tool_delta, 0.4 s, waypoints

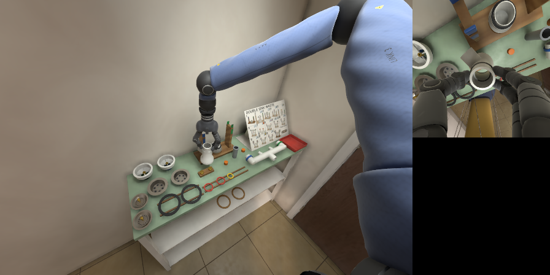R 2 517 577, -1 100 1, 100 1 -2, 42, tips 0 -32 176, 15 32 178, -15 32 178. Base. Head -8 38. Camera 716, 0 62 78, 100 0 0

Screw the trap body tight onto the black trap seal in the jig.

R530557492499499492485t500529489i500476493m500476493 B500500500 E501500
